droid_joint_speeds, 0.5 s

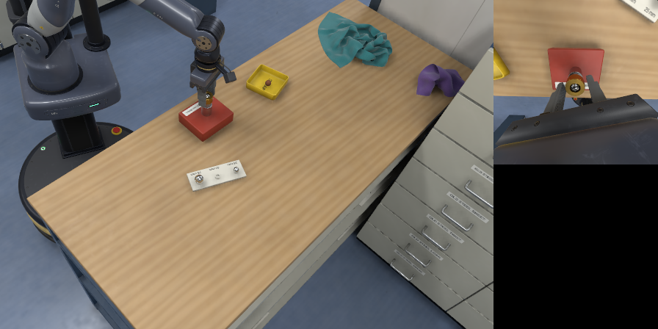R joints -52 37 77 0 65 -169, 362 391 960, 0 1 -100, 65 -76 -1, 43. Torso joints 488. Camera 1183 64 1883, -50 30 -81, 39 92 10

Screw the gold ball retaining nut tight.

[0.00, 0.00, -0.01, 0.00, 0.02, 0.06, 0.80, 0.000]
